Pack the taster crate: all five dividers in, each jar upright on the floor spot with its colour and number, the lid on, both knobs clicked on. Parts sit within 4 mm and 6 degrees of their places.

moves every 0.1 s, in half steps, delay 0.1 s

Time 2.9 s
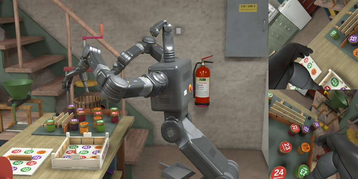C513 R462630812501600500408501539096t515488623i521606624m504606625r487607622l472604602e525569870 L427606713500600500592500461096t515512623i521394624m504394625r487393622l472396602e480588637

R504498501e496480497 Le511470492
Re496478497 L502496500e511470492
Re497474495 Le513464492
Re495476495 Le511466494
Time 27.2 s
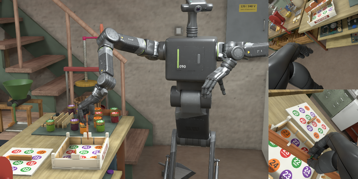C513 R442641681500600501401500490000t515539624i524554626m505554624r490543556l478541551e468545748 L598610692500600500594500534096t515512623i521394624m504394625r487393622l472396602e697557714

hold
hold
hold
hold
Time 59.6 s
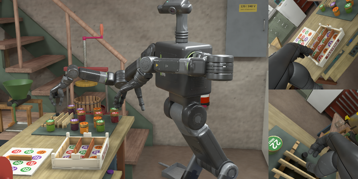C513 R383647795500600500401500514019t515530624i523564625m506564626r490540566l479539560e482613809 L497609642500600500587500451096t515512623i521394624m504394625r487393622l472396602e578557580

R492556527502502500500
R498546510
R502524500
R502508498
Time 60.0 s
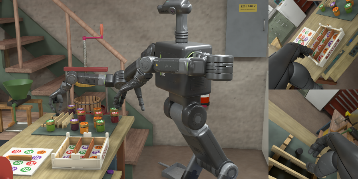C513 R380658803500600500401501515019t515530624i523564625m506564626r490540566l479539560e482614807 L496609642500600500587500451096t515512623i521394624m504394625r487393622l472396602e578557580

hold
hold
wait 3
R501496496
R501496494
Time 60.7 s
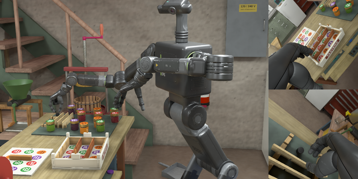C513 R380659803500600500401500515019t515530624i523564625m506564626r490540566l479539560e482615807 L497609642500600500587500451096t515512623i521394624m504394625r487393622l472396602e578557580

hold
hold
hold
R502512500
R504530501
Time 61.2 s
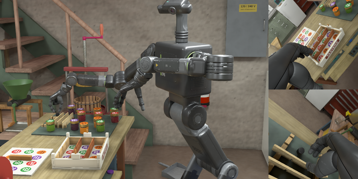C513 R380659802500600500401500515019t515530624i523564625m506564626r490540566l479539560e482615807 L497609642500600500587500451096t515512623i521394624m504394625r487393622l472396602e578557580

R504546499
R502548498
R502538498
R500524500
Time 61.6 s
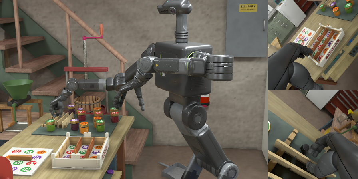C513 R380668802500600500401500515019t515530624i523564625m506564626r490540566l479539560e482617805 L497609642500600500587500451096t515512623i521394624m504394625r487393622l472396602e578557580

R500512498
hold
hold
R502496500
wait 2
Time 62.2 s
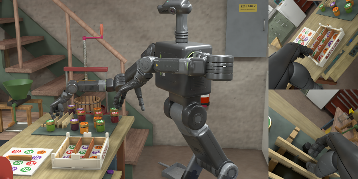C513 R380671802500600500401500515019t515530624i523564625m506564626r490540566l479539560e482618803 L497609642500600500587500451096t515512623i521394624m504394625r487393622l472396602e578557580

Rt500502500i500497500m500496500
Rt500505500i500495500m500494500
Ri500495500
Rt500504500i500495500m500494499
Rt500504500i500495500m500494500
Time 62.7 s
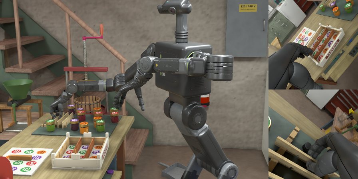C513 R380671803500600500401500515011t515534624i524560626m506559626r490540566l479539560e482618804 L497609642500600500587500451096t515512623i521394624m504394625r487393622l472396602e578557580

Rt500504500i500494500m500494500
Rt500504500i500494500m500495500
Rt500503499i500498499m500498499
R502498498t501509497i499497498m500496497r500500498l500501498
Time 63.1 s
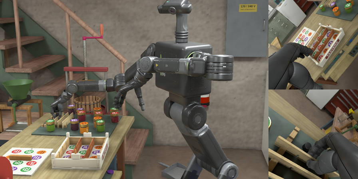C513 R380671803500600500401500515003t515536625i524554626m506553626r490540566l479539560e482618804 L497609642500600500587500451096t515512623i521394624m504394625r487393622l472396602e578557580

Rt501516494i498495497m499493496r500500497l501500497
R502494498t502517493i498493497m499492495
R500478498t501517494m499491495r500500497l501501497
R500456498i499492497r500500497l501500497
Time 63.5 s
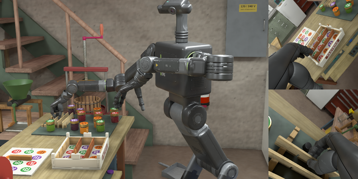C513 R380671802500600500401500515000t515538624i523553625m506553625r490540563l479539557e482618804 L496609642500600500587500451096t515512623i521394624m504394625r487393622l472396602e578557580

R500428498
R503408494500496500500r500500497l500500498e498472528
R513398466500486500500e501472531
R527408431500474500500i498493497r500501497l500500498
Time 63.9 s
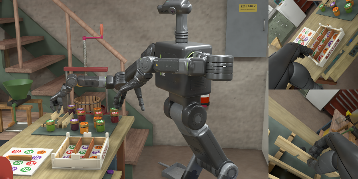C513 R380658802500600500401500514000t515538624i524553625m507553625r491540560l479539554e482615807 L496609642500600500587500451096t515512623i521394624m504394625r487393622l472396602e578557580

R540434399500466500500
R547458380500462500500t502516494l500501498
R551480368498460498500
R552490364498456498500r499501499
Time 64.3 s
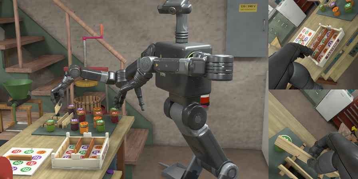C513 R387644784499600501400499493000t515538624i524553625m507553625r491541558l479540552e484613810 L497609642500600500587500451096t515512623i521394624m504394625r487393622l472396602e578557580

R552496364498456500500
R551498366500454500500
R553498369500454500500r500501499l500501499
R553498367498452500500
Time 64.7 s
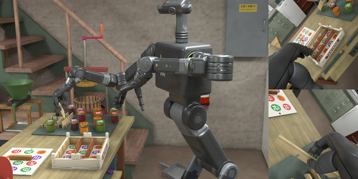C513 R397643757500600501407500463000t516538624i524553625m507553625r490542557l479541552e483617806 L497609642500600500587500451096t515512623i521394624m504394625r487393622l472396602e578557580

R551498366498452500500
R551498366500452500500
R551498368500454500500
R551498368498454500500
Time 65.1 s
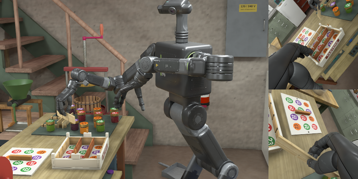C513 R408643729499600501425500434000t516538624i524553625m507553625r490542556l478542551e479620796 L497609642500600500587500451096t515512623i521394624m504394625r487393622l472396602e578557580

R551498370498454500500
R553498369500454500500
R553498369500456500500
R551498368500458500500
